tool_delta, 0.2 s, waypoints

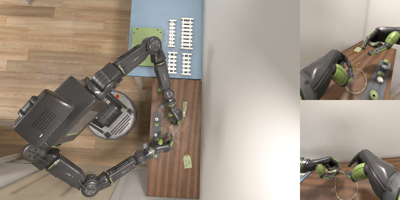R 119 1113 -97, 39 58 72, 92 -26 -29, 6, tips 15 32 124, 15 62 125, 6 44 75, -10 40 66, -22 40 59. L 145 1169 -29, -22 76 -61, -81 21 55, 0, tips 18 -37 107, 20 -51 108, 7 -45 62, -10 -43 56, -22 -42 51. Base. Camera 1263, 0 99 11, 100 0 0

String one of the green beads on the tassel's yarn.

R499500506500500500501t500500500i500501500m500500499r500500500l500500500 L508492503512505490501t501490494i501509494m500500500r500500500l501501501 B500500500
